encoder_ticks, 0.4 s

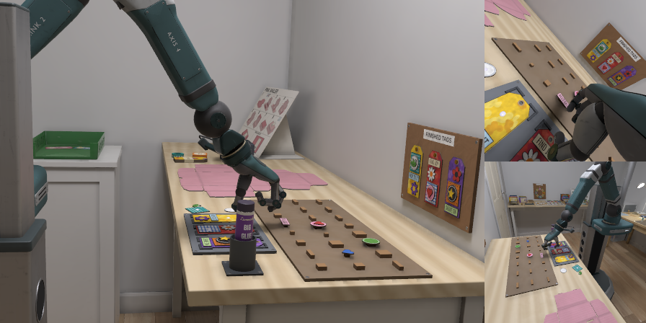R joints 79 32 117 -5 0, 179 -529 32, 0 0 -100, 19 -98 0, 28, tips 16 17 107, 17 76 108, 6 43 74. Torso joints 595. Base. Camera -935 -303 343, 97 -16 -17, -16 -99 4
2946,2407,3375,1989,2049,28,16,17,107,17,76,108,6,43,74,595,0,0,2048

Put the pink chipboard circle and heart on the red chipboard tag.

2967,2531,3136,2102,2043,28,16,18,107,17,77,108,6,43,74,595,0,0,2048
